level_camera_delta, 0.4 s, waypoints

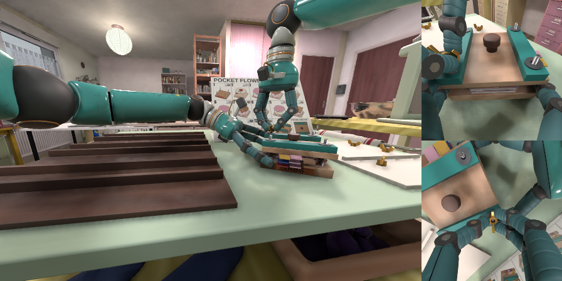R 164 45 371, 0 100 0, -71 0 71, 5, tips 0 -12 145, 12 10 147, -12 10 147. L 144 101 331, 81 43 -39, -46 5 -89, 117, tips 0 68 146, 12 -66 146, -12 -65 147. Base. Camera 925, 0 23 97, 100 0 0

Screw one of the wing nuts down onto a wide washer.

R499501500500574500495t500506498i500495498m500494498 L500503501502500499485t500468503i500515503m500529503 B500500500
